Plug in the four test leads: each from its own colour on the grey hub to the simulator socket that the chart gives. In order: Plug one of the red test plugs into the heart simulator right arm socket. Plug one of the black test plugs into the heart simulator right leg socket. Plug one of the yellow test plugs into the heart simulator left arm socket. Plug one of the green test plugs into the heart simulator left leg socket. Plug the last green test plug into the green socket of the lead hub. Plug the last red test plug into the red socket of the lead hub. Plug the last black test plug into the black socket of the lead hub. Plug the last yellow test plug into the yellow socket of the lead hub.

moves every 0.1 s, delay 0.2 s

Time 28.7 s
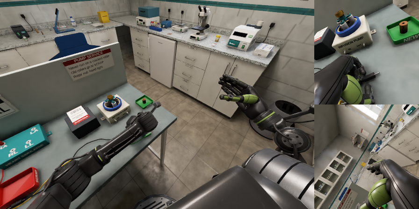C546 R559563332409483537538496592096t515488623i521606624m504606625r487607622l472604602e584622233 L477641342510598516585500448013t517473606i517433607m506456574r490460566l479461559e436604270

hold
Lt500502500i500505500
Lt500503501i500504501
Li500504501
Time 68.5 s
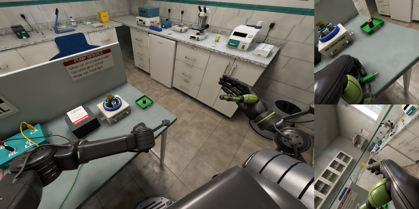C546 R560563332409483537539496592096t515488623i521606624m504606625r487607622l472604602e584622233 L488642328516598510553500415009t517470605i518436607m506456575r490460566l478461560e421588275

Lt500497501i500504501
Li500502501
Lt500498500i500503499m500500499r500500499l501500499
Lt501493497i501506496m500500497r500500497l501500497
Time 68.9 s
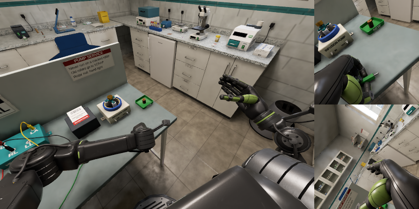C546 R559563332409483537539496592096t515488623i521606624m504606625r487607622l472604602e584622233 L488642328516598511553500415004t517468605i518441607m506456575r490460566l478461560e421588275

Lt501490496i502509495
Lm500500497r500500497l501500497
Lt501491497i502510496m500500497r500500497l501500497
Lm500500497r500500497
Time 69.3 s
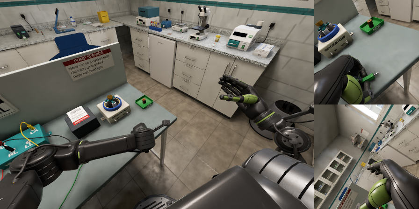C546 R559563332409483537538496592096t515488623i521606624m504606625r487607622l472604602e584622233 L488642328516598511553500415002t518466604i519442606m506456572r490460564l479461557e422589275

hold
Lm500500497r500500497l500500498
L498503500
L497494499t501493497i500508497m500500497r500499497l500499498
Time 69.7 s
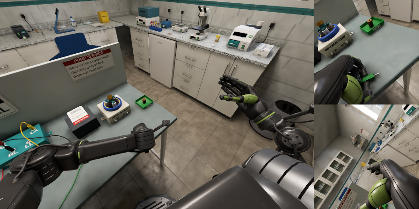C546 R559563332409483537538496592096t515488623i521606624m504606625r487607622l472604602e584622233 L488642328516598511553500415001t518465605i520442606m506456569r491460560l480461555e422589275

L495483499m500500497
L492471498500501502500t501495497i500506497m500500497l500499499
L488464495500503504500t500498499i499503499m500499498r499499499l500499499e489472507
L482458492500504505500t500499499e483463506
